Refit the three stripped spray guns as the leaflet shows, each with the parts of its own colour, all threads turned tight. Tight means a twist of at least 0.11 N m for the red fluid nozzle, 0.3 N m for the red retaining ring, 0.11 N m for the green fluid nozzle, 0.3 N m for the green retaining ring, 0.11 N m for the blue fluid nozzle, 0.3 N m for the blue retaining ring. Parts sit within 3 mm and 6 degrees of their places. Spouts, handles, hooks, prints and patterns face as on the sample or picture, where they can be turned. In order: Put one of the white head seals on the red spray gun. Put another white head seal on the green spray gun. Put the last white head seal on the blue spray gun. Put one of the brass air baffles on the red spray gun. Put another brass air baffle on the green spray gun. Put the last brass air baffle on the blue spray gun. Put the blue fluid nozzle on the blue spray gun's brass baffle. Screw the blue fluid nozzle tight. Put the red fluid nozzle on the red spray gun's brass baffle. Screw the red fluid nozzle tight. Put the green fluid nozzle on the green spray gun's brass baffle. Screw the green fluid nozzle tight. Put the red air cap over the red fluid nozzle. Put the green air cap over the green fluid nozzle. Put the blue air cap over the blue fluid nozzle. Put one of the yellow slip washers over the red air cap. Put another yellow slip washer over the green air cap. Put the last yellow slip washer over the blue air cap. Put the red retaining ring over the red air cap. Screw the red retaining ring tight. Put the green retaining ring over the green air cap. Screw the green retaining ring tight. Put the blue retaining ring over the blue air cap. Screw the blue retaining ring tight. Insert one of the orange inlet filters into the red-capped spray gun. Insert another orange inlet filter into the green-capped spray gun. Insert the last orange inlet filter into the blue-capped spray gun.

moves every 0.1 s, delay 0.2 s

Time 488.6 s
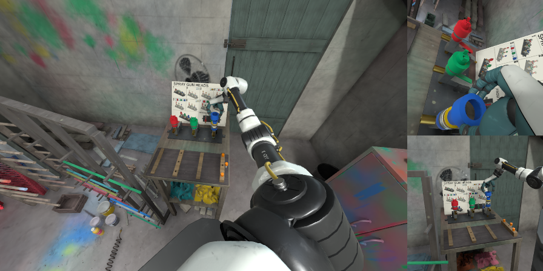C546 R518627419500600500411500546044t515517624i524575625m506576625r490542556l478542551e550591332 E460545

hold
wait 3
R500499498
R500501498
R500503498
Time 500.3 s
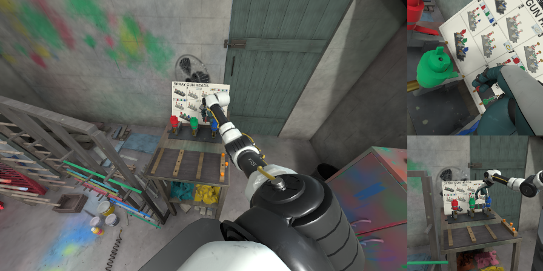C546 R506642429500600500451500587082t523498624i524595625m506594626r490541566l479539559e532597331 E460545

R516498512t488502500
R521498506t488498499
R523498500t489493499
R523499492500498500500t492490499
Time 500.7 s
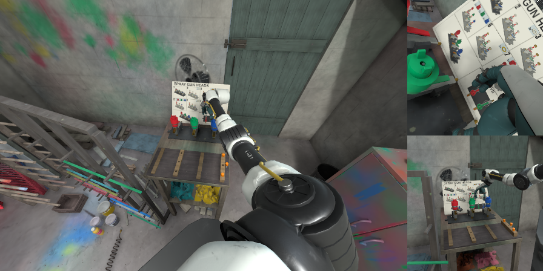C546 R509642435500600500450500587071t518509625i524595625m506594626r490541566l479539559e529589335 E460545

R520499486t496487499
R514499480t500487498
R507498477t504488498
R499498476500499500500t506490499
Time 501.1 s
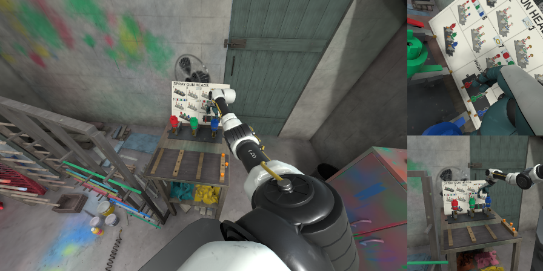C546 R516642433500600500449500586076t507504625i524595625m506594626r490541566l479539559e537594332 E460545

R491498478t507495500
R485499483500499500500t506499500
R485498487t505502501
R499497486t504504501
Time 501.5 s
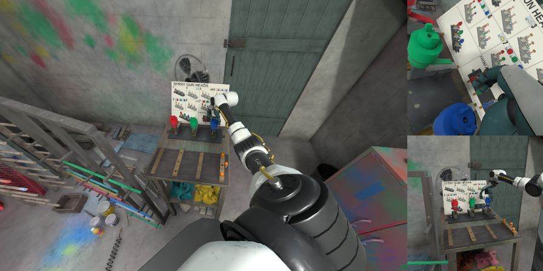C546 R515642425500600500448500585088t512492623i524595625m506594626r490541566l479539559e544602326 E460545

R515497483500499500500t503505501
R518497486t500505501
R510497492t498503501
Rt498502500
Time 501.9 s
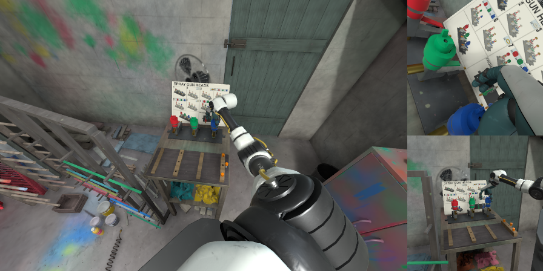C546 R517642420500600500447500585083t517496624i524595625m506594626r490541566l479539560e552604322 E460545

Rt499501500
hold
hold
R491498508
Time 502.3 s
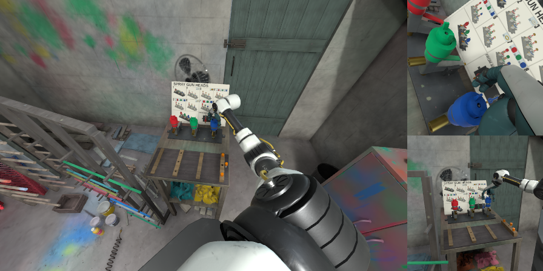C546 R518642419500600500447500585081t515499624i524595625m506594626r490541566l479539560e553604322 E460545

R483498515
R477498514
R479498508
R481498507t501506501
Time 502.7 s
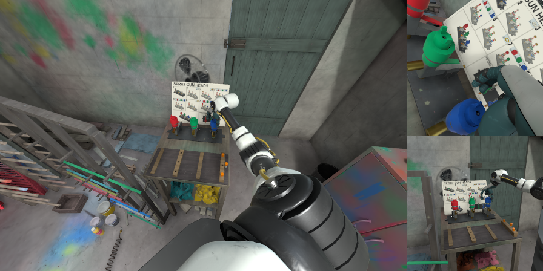C546 R513642423500600500447500585083t515497624i524595625m506594626r490541566l479539560e543602326 E460545

R484497510t500509501
R488498514t497511502
R494498517t495512501
R501498518t492511501
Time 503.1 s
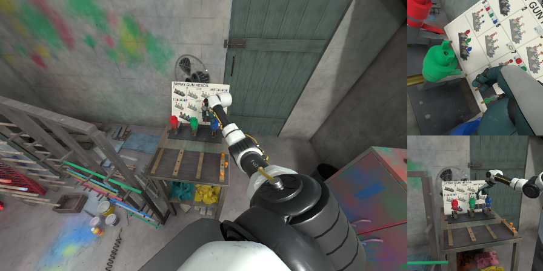C546 R507642426500600500447500585086t520493624i524595625m506594626r490541566l479539559e535600329 E460545

R507498517t490509501
R513499513t488505500
R518499508t488501499
R520498503t491496499
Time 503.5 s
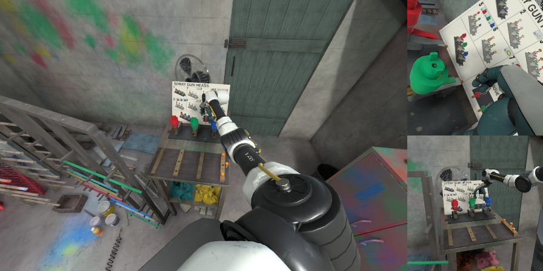C546 R507642433500600500448500585073t519506625i524595625m506594626r490541566l479539560e529591334 E460545

R520498498t494492499
R519498492t496489499
R517499487t499487499
R512499482t502486499
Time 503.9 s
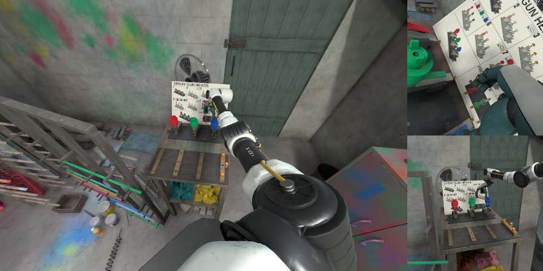C546 R513642435500600500447500585070t509510625i524595625m506594626r490541566l479539560e532590334 E460545

R507499479t506486499
R499498478t508489499
R494498480t509493499
R488498484t509497500
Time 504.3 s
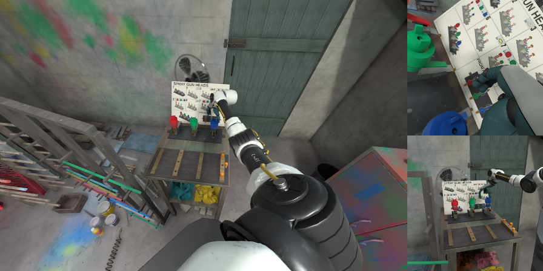C546 R516642429500600500447500585082t508498624i524595625m506594626r490541566l479539560e541598329 E460545

R485499488t509501500
R482498494t508503501
R481498499t506506501
R482498506t504507501
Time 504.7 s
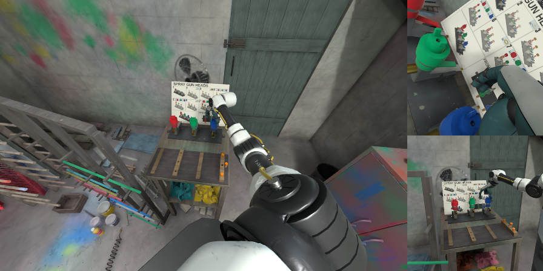C546 R512642424500600500447500585089t515491623i524595625m506594626r490541566l479539560e542602326 E460545

R485498511t501508501
R491498515t497507501
R496498516t494506501
R503497516t493506501
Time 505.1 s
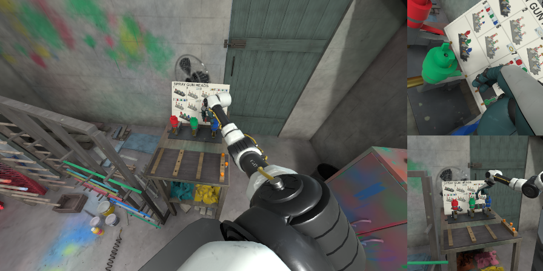C546 R507642427500600500447500585083t523496624i524595625m506594626r490541566l479539560e534599329 E460545

R509497514t490505501
R515498512t488502500
R519498509t487502500
R523497505t481503500
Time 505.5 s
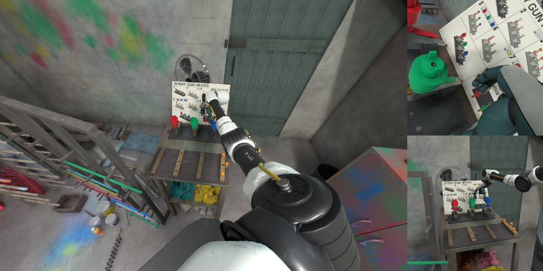C546 R507643433499600499448500585080t528499624i524595625m506594626r490541566l479539560e529591334 E460545

R527497501
R528498494t477498500
R528500488t474493500
R525500483t470487499
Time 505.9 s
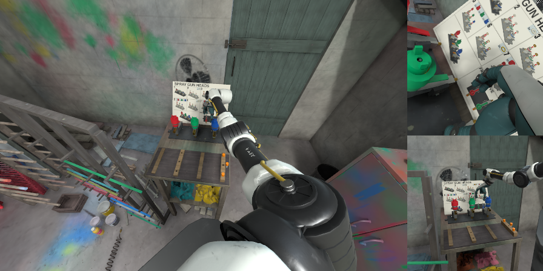C546 R512642435498600500449499586070t535509624i524595625m506594626r490541566l479539560e533591335 E460545

R522501479t466479498
R516501477t463470496
R511502476t462460495
R506504477t462452491
